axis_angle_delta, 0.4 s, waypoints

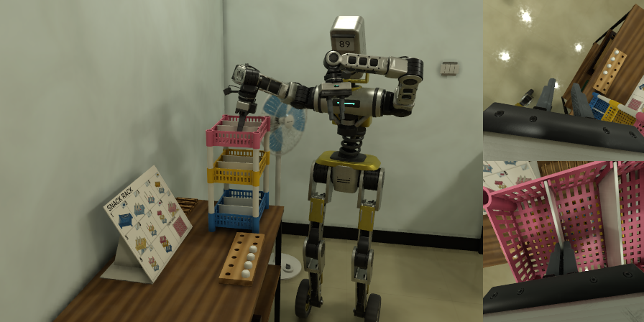R 487 -335 406, 4 -20 -98, -98 -20 0, 3. L 462 36 483, 33 20 -92, 50 -87 -1, 30. Base. Camera 2118 377 867, -87 -38 -32, -40 92 -1

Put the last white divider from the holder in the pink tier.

right position: 0.0 0.0 0.1; rotation: -0.98 0.18 -0.01 0.1; gripper: 2.9
left position: 0.0 0.0 0.0
